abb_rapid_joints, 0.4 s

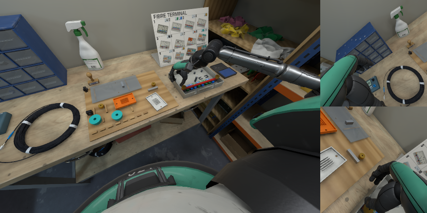R joints 54 73 -57 115 70 -53 14, 476 -246 980, -1 1 -100, 88 47 0, 36, tips 15 21 124, 24 72 125, 7 72 125, -10 40 66, -22 39 59. L joints 94 86 -41 117 89 -105 37, 361 378 1302, 0 -1 -100, -99 -16 0, 96, tips 15 12 123, 21 -106 124, 4 -106 125, -13 -107 122, -28 -104 102. Torso joints 319. Base. Head -18 52. Camera 94 -23 1364, 54 -19 -82, -30 -95 2
T_ROB_R: MoveAbsJ [53.7,73.3,-57.5,115.3,70.3,-53.1,13.7], vmax, fine, tool0;
T_ROB_R: g_MoveTo 36.3;
T_ROB_R: Set_thumb [14.6,21.2,124.4];
T_ROB_R: Set_index [23.8,72.4,125.1];
T_ROB_R: Set_middle [6.6,72.5,125.5];
T_ROB_R: Set_ring [-9.9,40.2,65.8];
T_ROB_R: Set_little [-21.7,39.1,59.4];
T_ROB_L: MoveAbsJ [93.5,86.1,-40.8,116.7,88.9,-105.2,36.6], vmax, fine, tool0;
T_ROB_L: g_MoveTo 96.0;
T_ROB_L: Set_thumb [15.1,12.0,123.1];
T_ROB_L: Set_index [21.1,-105.7,124.2];
T_ROB_L: Set_middle [4.0,-106.2,125.3];
T_ROB_L: Set_ring [-12.5,-106.9,121.5];
T_ROB_L: Set_little [-28.1,-104.4,102.2];
Set_torso [318.9];
Set_base [0.0,0.0,0.0];
Set_head [-17.6,51.9];

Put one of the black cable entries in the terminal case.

T_ROB_R: MoveAbsJ [59.0,54.7,-59.3,110.0,51.6,-67.4,37.8], vmax, fine, tool0;
T_ROB_R: g_MoveTo 36.7;
T_ROB_R: Set_thumb [14.7,21.0,124.4];
T_ROB_R: Set_index [23.8,72.5,125.1];
T_ROB_R: Set_middle [6.8,72.4,125.4];
T_ROB_R: Set_ring [-9.9,40.2,65.9];
T_ROB_R: Set_little [-21.5,39.4,59.3];
T_ROB_L: MoveAbsJ [93.5,86.2,-40.8,116.7,89.0,-105.1,36.6], vmax, fine, tool0;
Set_base [-0.1,0.1,0.0];
